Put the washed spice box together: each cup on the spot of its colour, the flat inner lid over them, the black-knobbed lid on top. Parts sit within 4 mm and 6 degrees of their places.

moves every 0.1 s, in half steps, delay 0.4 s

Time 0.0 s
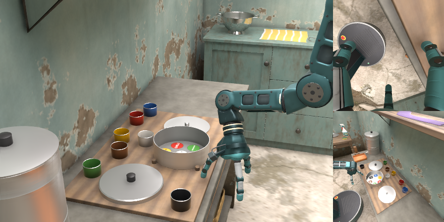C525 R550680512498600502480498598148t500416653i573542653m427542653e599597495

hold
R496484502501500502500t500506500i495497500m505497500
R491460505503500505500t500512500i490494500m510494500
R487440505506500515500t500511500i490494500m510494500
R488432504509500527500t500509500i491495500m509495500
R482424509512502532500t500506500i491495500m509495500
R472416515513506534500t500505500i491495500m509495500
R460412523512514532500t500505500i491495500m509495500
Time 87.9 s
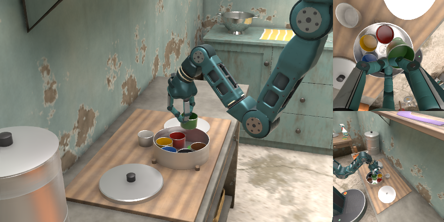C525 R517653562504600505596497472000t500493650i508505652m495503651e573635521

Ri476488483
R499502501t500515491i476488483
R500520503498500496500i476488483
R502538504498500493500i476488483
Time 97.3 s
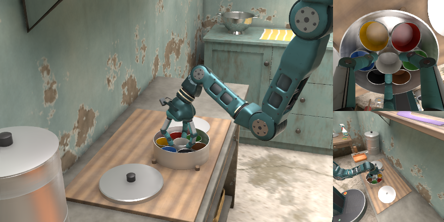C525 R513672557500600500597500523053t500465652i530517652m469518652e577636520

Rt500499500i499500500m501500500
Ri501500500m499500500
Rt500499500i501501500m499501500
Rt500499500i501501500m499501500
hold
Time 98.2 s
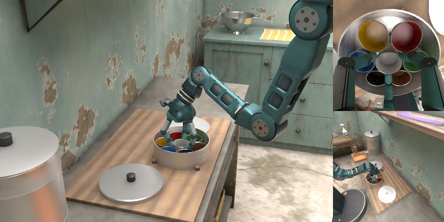C525 R513672557500600500597500523058t500463652i532519653m467519652e577636520

R500438503
R501444501
R501462501
hold
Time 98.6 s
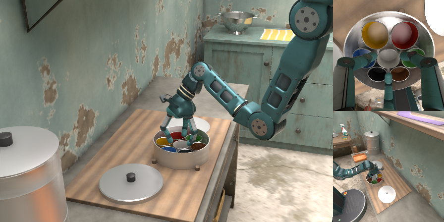C525 R513665557500600500597500523059t500462653i533519653m467519652e575635522

R500496500
hold
hold
R504508525t500506500i495497500m505497500
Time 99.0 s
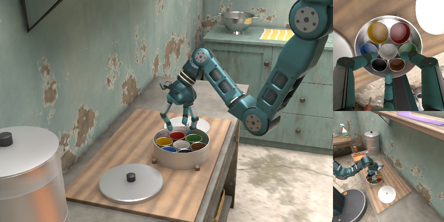C525 R514655558500600500597500523060t500462653i533519653m467519652e572633525

R507514555t500511500i490494500m510494500
R509520582t500503499i496498499m504498499
R511524594t500506498i491495497m509495497
R513528604t500504500i497498500m503498500
R513528607t500502500i497499500m502499500
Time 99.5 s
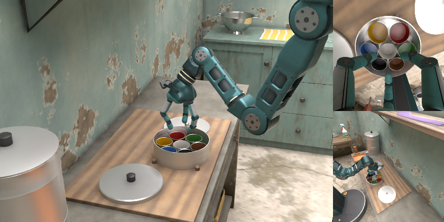C525 R514657563500600500597500523050t500467653i529517653m471517653e571633527

R515526608501502501500t500505499i494497498m506497498
R513526607t500499501i501500501m499501501
R513528604t500503499i496498499m503498499
R511528597t500499501i502501502m498501502
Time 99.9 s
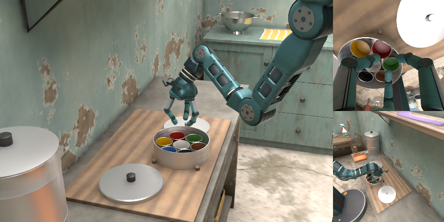C525 R516661581500600499597500523038t500473652i523513652m477513651e570628538

R509532579t500503499i497498499m503499499
R507532555t500499501i502501501m498501501
R504522525
R502508507m498501501
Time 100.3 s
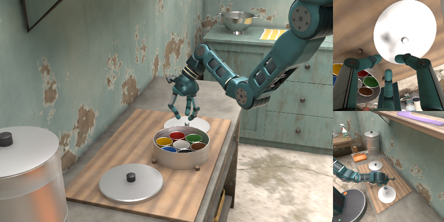C525 R519668605500600499597500522033t500474651i521512651m479512651e568619552

hold
hold
R500518500501502499500
R500538500
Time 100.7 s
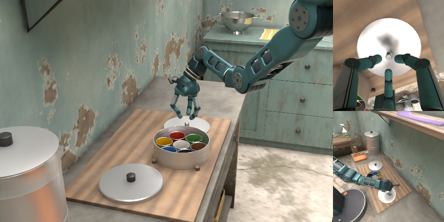C525 R520672612500600500597500522035t500474652i522513652m478513652e567614558

R500544497
R499536499
R500520500
R500508500
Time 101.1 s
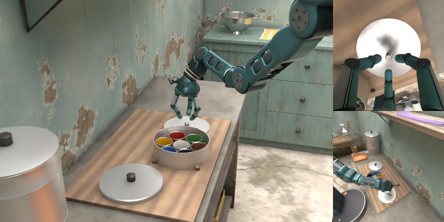C525 R520675612500600500598499522036t500474652i522513652m477513652e567614557

hold
hold
Rt500503500i498499500m502499500
Rt500505500i496498500m504498500
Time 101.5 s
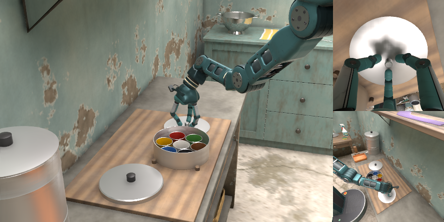C525 R520681612501600500598499522036t500474652i522513652m477513652e567614558

hold
Rt500505500i496498500m504498500
Rt500505500i496498500m504498500
Rt500505500i496498500m504498500
Rt500505500i496498500m504498500
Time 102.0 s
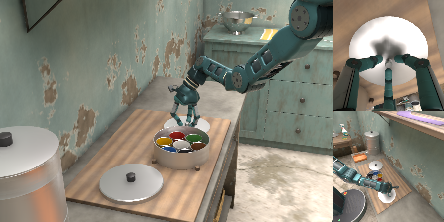C525 R520681612500600501598499522028t500478652i519511652m480511652e567614558

Rt500505500i496498500m504498500
Rt500505500i496498500m504498500
Rt500500499i498499500m502499500
Rt500509495i487493493m512493493
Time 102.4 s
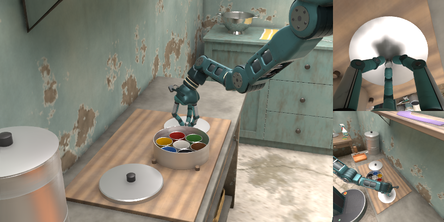C525 R520681612500600500598499522017t500484652i515509652m485509652e567614558

Rt500519489i476486483m524486483
R500496500t500527483i468482473m532482474
R500476500t500525484i469482474m531482475
R500454500i470482475
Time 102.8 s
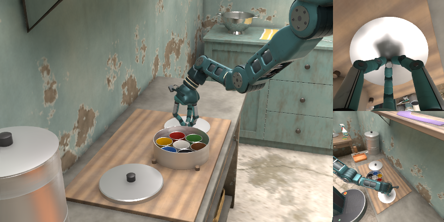C525 R520681612500600500598499522014t500486652i514508653m486508653e567614558

R500430497
R500418492
R497424473
R494442454
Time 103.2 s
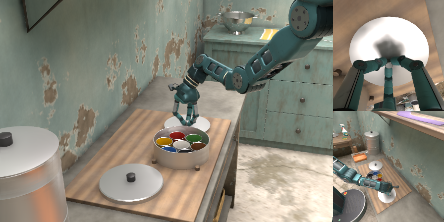C525 R520675612500600501598499522011t500488651i512507651m487507651e567614557

R490466425
R488484407
R486498394
R486500394499500501500
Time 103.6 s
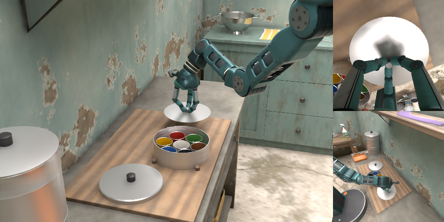C525 R520662607500600501598500521011t500488651i512507651m487507651e568618554

R487502393
R488502394
R487502399
R486502406
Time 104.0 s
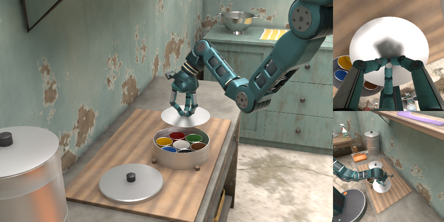C525 R517660587500600501598500521011t500488651i512507651m487507651e569627540

R489500420
R493500439
R496500469
R498500490
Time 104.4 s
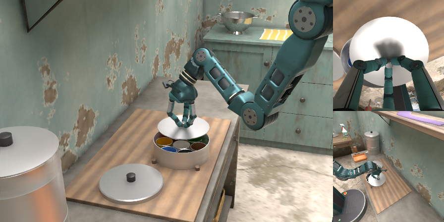C525 R514660566500600501598500521011t500488651i512507651m487507651e573633527

R500500500
hold
R500502500
R499514499
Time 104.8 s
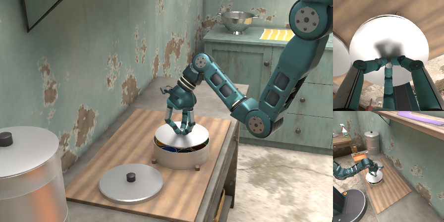C525 R513660558500600500598500521011t500488651i512507651m487507651e574634522

R497528500
R497538500
R500540500
R501532499
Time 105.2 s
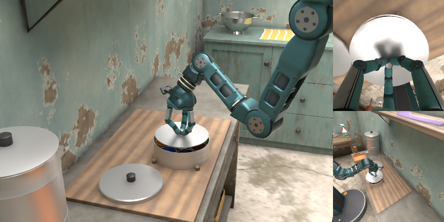C525 R513662558500600500598500521011t500488651i512507651m487507651e574635522

R500520500
R500510500
hold
hold
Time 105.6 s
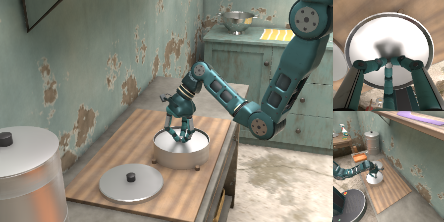C525 R513670557500600500598500522011t500488651i512507651m487507651e576635520

Rt500513494i483490490m517490490
Rt500501500i499500500m501500500
Rt500499500i501500500m499500500
Rt500499500i501501500m499501500
Rt500498499i501501499m499501499
Rt500498499i502501499m498501499
Rt500490500i508505500m492505500
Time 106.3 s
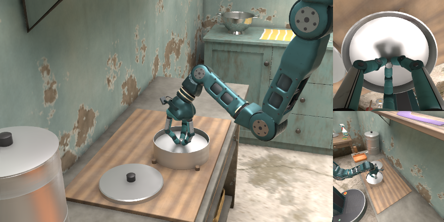C525 R513670558499600500598501521015t500486652i514508652m486508652e577636520

Rt500481501i515509501m485509501
Rt500479501i517510501m483510501
Rt500482501i515509501m485509501
Rt500489500i511506501m489506501
Rt500499500i504502501m496502501
